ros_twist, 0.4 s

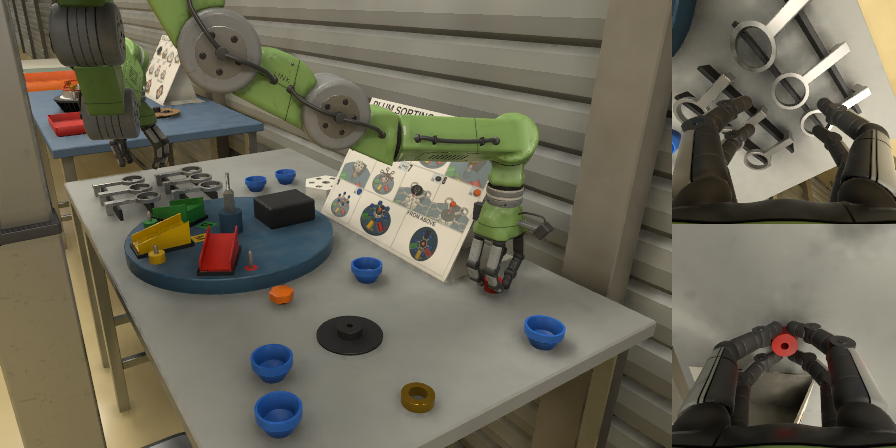R 584 -338 20, 0 0 -100, -99 -17 0, 4, tips 18 -9 145, 18 11 145, -18 11 145, -18 -9 145. L 184 482 103, 0 0 -100, -75 66 0, 72, tips 18 44 146, 18 -44 147, -18 -44 146, -18 44 147. Base. Camera -105 -919 489, 49 78 -39, 85 -53 0

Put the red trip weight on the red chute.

right_twist: {linear: {x: -0.003, y: 0.000, z: 0.084}, angular: {x: 0.00, y: 0.00, z: 0.00}}
right_gripper: {position: 0.000}
right_thumb: {thumb_x: 0.001, thumb_y: -0.001, thumb_z: -0.001}
right_index: {index_x: 0.000, index_y: 0.000, index_z: 0.001}
right_middle: {middle_x: 0.000, middle_y: -0.001, middle_z: 0.001}
right_ring: {ring_x: 0.000, ring_y: -0.003, ring_z: 0.001}
left_twist: {linear: {x: 0.000, y: 0.000, z: 0.000}, angular: {x: 0.00, y: 0.00, z: 0.00}}
left_gripper: {position: 0.072}
left_thumb: {thumb_x: 0.000, thumb_y: 0.000, thumb_z: 0.000}
left_index: {index_x: 0.000, index_y: 0.000, index_z: 0.000}
left_middle: {middle_x: 0.000, middle_y: 0.000, middle_z: 0.000}
left_ring: {ring_x: 0.000, ring_y: 0.000, ring_z: 0.000}
cmd_vel: {linear: {x: 0.000, y: 0.000}, angular: {z: 0.000}}
